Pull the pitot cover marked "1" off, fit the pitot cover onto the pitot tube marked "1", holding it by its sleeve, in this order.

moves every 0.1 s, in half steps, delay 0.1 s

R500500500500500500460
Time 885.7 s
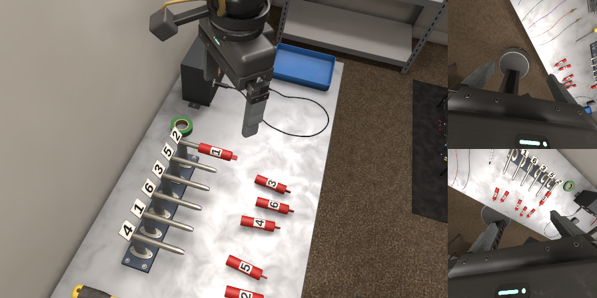C555 R508596339500600500455500589110e563519370 L543598218500600500455500589110e605508194

R500508506500502500460e503500503
R500520515498508501460e506502506
R501540529494516500460e508518525
R500562546491524499460
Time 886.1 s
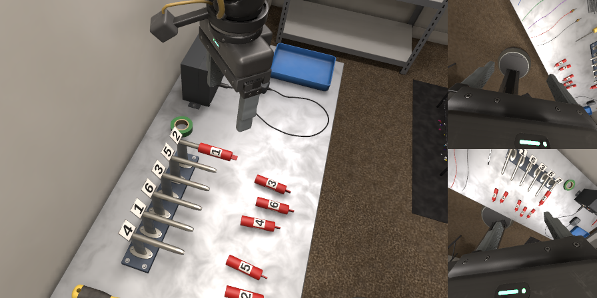C555 R508600341500600498459501591071e564521372 L543598218500600500454500589110e605508194

R498580561489530499468
R496590568489532499500
R495594571489534499500
R496592568489534499500
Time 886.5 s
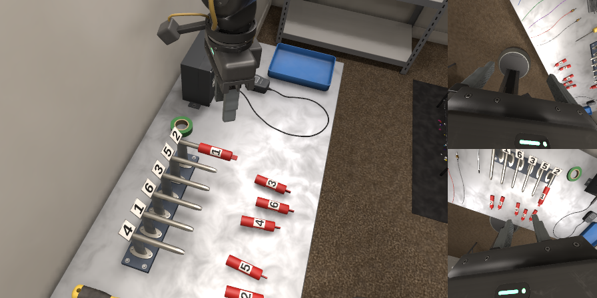C555 R507618354500600490480509598039e564536385 L542598219500600500455500589110e605508194

R498592566489536499500
R497596564489536499500
R496600562490536501500
R495602558490534501500
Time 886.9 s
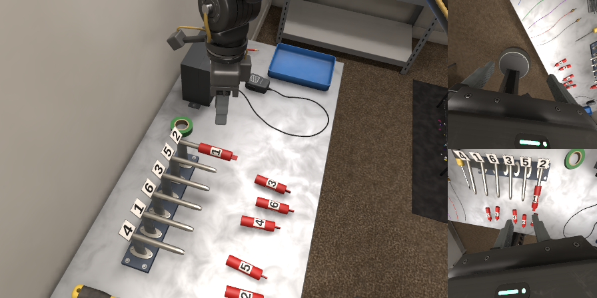C555 R507637367497598482505518598039e566552395 L543598218500600500454500589110e605508194

R494600548489534499500
R492600536489532499500
R494584521492528500500 L501500497
R495560506494520502500
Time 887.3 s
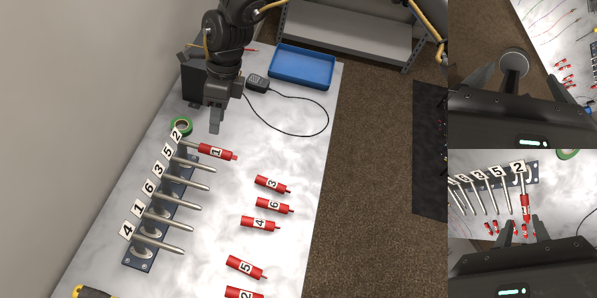C555 R505657375494597476526525593039e566563398 L542598219500600500454500589110e605508194

R497532499498512501500
R499512498
hold
hold
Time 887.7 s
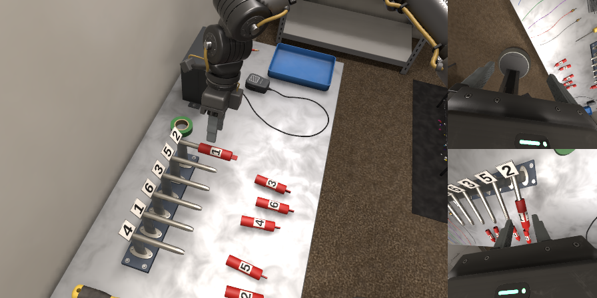C555 R505661375492597476530526592039e566565399 L543598218500600500454500589110e605508194

R499516496
R497534490
R495558485
R492572482
R494568481
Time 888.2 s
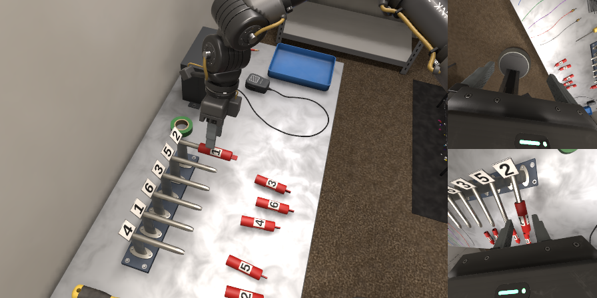C555 R504669373492597475530526592039e562571398 L543598219500600500454500589110e605508194

R496548487
R498522494
R501508497
hold
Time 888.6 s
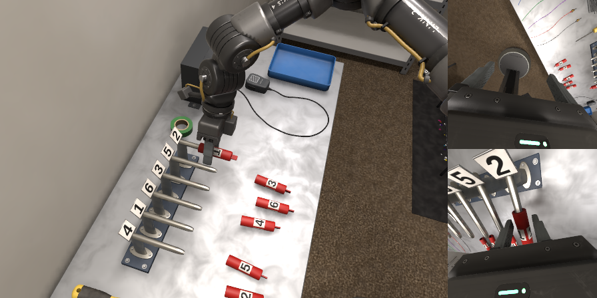C555 R503678370492597475530526592039e560575398 L542598219500600500454500589110e605508194

R501500497500498500472
hold
hold
R500498500
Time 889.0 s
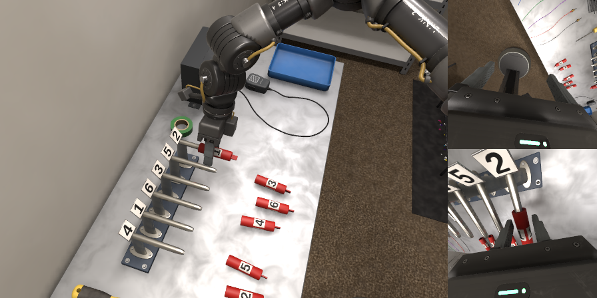C555 R503678370493597476530526592026e560576398 L543598218500600500454500589110e605508194

hold
hold
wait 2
R509498495
R522498491
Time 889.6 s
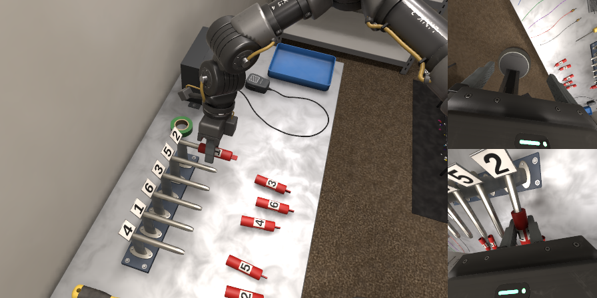C555 R504678371492597476530526592023e560575398 L542598219500600500455500589110e605508194

R543498484
R558498478
R568496475
R568496475498500501500
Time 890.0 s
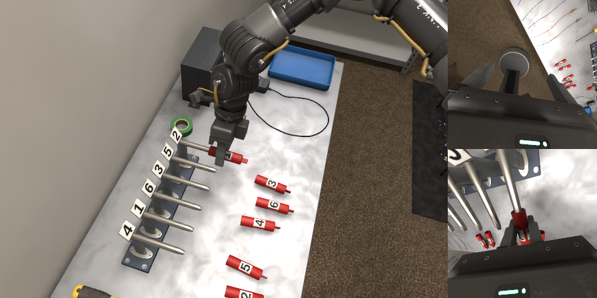C555 R511678368492597476530525592023e563571398 L542598219500600500454500589110e605508194

R552498479
R536498487
R519500494
hold
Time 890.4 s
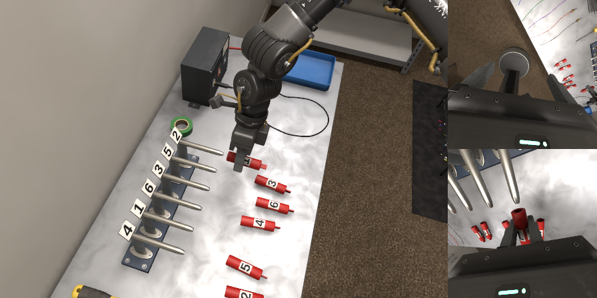C555 R521678364492596475530526592023e567565399 L543598218500600500454500589110e605508194

hold
hold
hold
R496498487
R492500469
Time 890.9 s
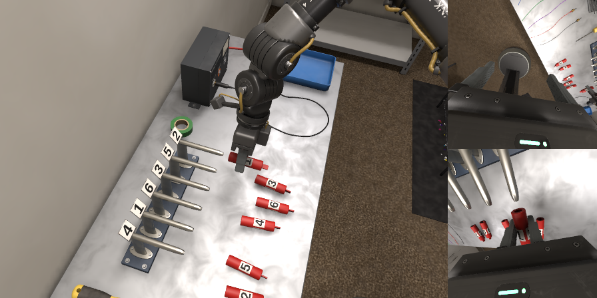C555 R521678364492596475530526592023e567565399 L543598219500600500455500589110e605508194

R483500440
R476500417
R469500401
R467500393
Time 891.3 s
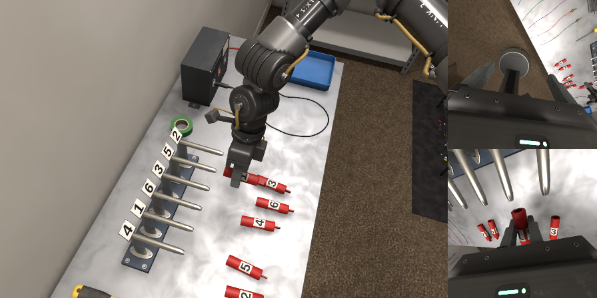C555 R518678352492597475530526592023e563570399 L543598219500600500454500589110e605508194

R462500392
R461500395
R461500401
R463500409
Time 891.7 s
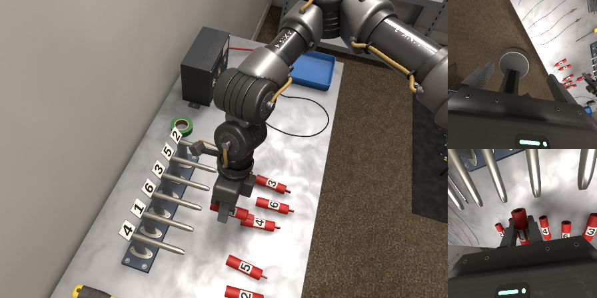C555 R509678328492596475530526592023e550592392 L543598219500600500454500589110e606508194

R472498429
R479498452
R488498476
R498500492
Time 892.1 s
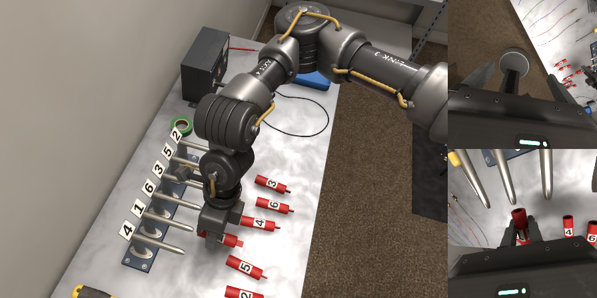C555 R505678318492597475530526592023e542602385 L542598218500600500454500589110e605508194

hold
hold
hold
R494500502
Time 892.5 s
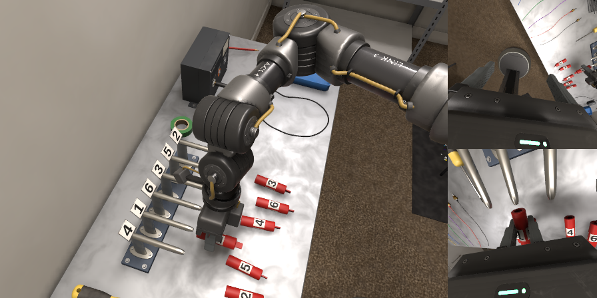C555 R505678317492597475530526592023e542602385 L543598219500600500454500589110e605508194

R487500506
R483500507
R481500506
R475500508
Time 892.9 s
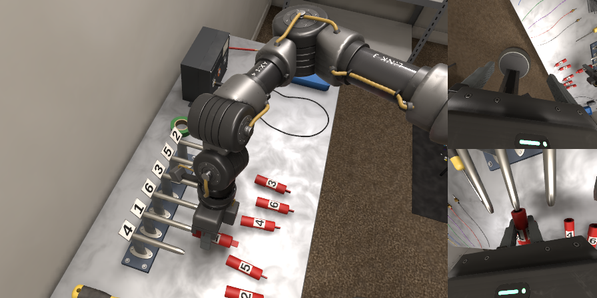C555 R502678319492596475530526592023e542602384 L543598219500600500454500589110e605508194

R468498510
R461498514
R456500514
R456500514
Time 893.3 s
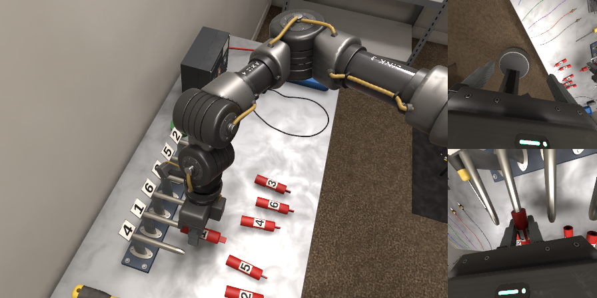C555 R494678321492596475530526592023e540604382 L543598218500600500454500589110e605508194

R461500514
R464500513
R473500508
R485500505
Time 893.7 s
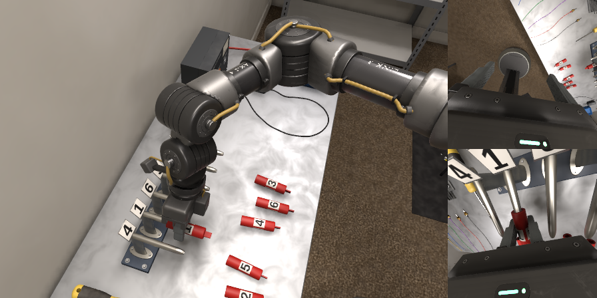C555 R488678323492596475530526592023e538605380 L543598218500600500454500589110e605508194

hold
hold
hold
R496500501500500500517
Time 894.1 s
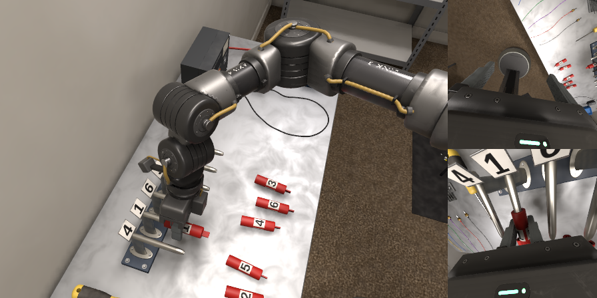C555 R488678323492597475530526592023e538605380 L543598218500600500455500589110e605508194

R498500501
hold
R501498502
R503488503
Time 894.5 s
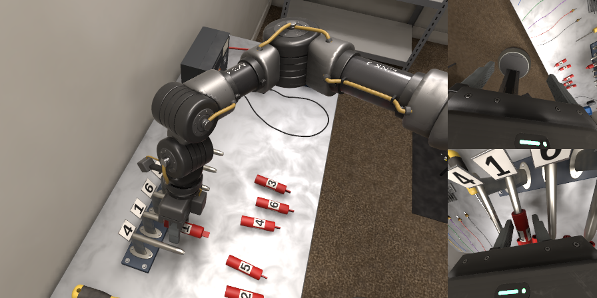C555 R487678323492597475530526592040e538605380 L542598219500600500454500589110e605508194

R504474505e500478506
R505454511e502462512
R505436515e505454515
R508428518e507452517
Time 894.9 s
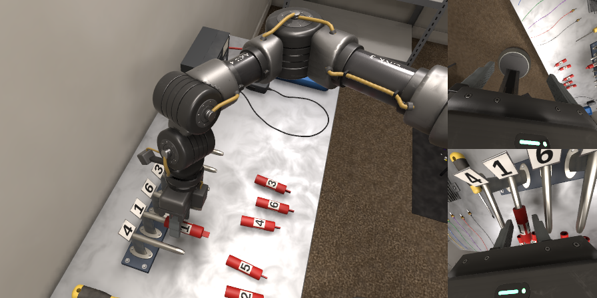C555 R488672325492597475530526592040e538601381 L543598218500600500454500589110e605508194

R508430518500500500500e509454516
R507444515e505464511
R503462510e502476506
R501482504
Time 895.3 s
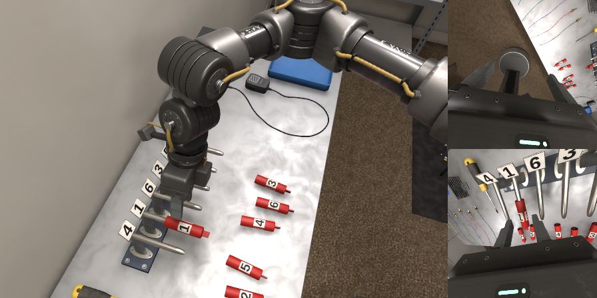C555 R489658328492597475530526592040e540591384 L543598219500600500454500589110e605508194

hold
hold
hold
hold
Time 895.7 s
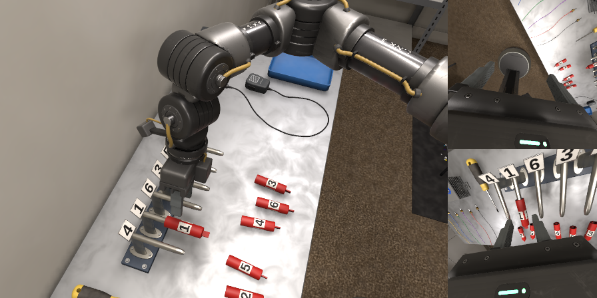C555 R489658329492597475530526592040e540591385 L543598219500600500454500589110e606508194

hold
hold
hold
hold
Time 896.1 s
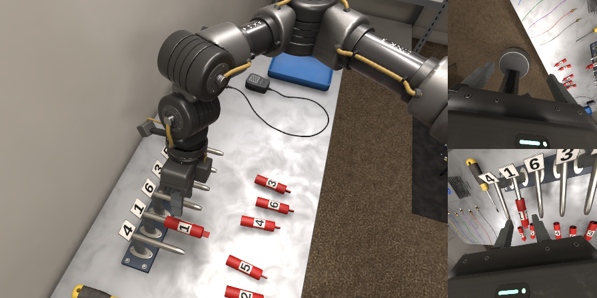C555 R489658329492597475530526592040e540591385 L543598218500600500454500589110e606508194

hold
hold
hold
hold
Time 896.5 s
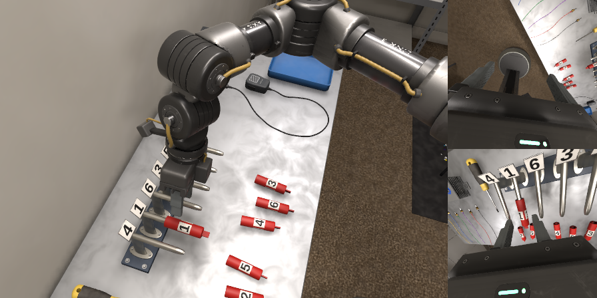C555 R489658329492597475530526592040e540591385 L543598219500600500454500589110e606508194

done
